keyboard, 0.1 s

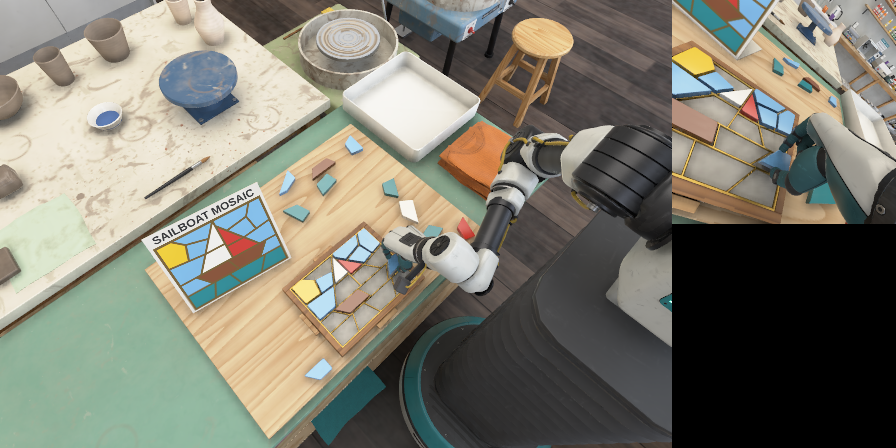R 124 868 385, -1 100 2, -61 -2 79, 14, tips 15 26 124, 16 65 125, 7 45 62, -10 43 55, -22 42 51. Base. Camera 924, -1 87 49, 100 1 0

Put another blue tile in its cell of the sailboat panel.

> f5 x14
